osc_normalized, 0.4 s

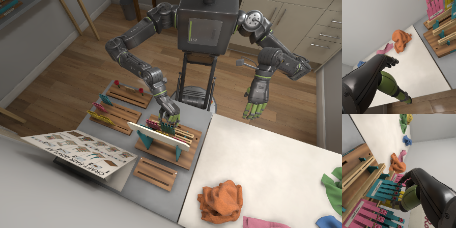R 594 -86 220, 64 -12 -76, 18 98 0, 33, tips 15 14 124, 15 78 125, 7 45 62, -10 42 56, -22 42 51. L 435 250 235, 0 0 -100, -100 0 0, 96, tips 15 12 123, 21 -106 124, 4 -106 125, -13 -107 122, -28 -104 102. Base. Camera 870 13 876, -45 -13 -88, -21 98 -3

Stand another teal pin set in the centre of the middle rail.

[-0.001, -0.013, -0.004, 0.000, 0.000, 0.000, 0.64, 0.000, 0.000, 0.000, 0.000, 0.000, 0.000, 0.000, 0.000, 0.000, 0.000, 0.000, 0.000, 0.000, 0.000, 0.000, 0.000, 0.000, 0.000, 0.000, 0.000, 0.000, -1.00, 0.000, 0.000, 0.000, 0.000, 0.000, 0.000, 0.000, 0.000, 0.000, 0.000, 0.000, 0.000, 0.000, 0.000, 0.000, 0.000, 0.000, 0.000]
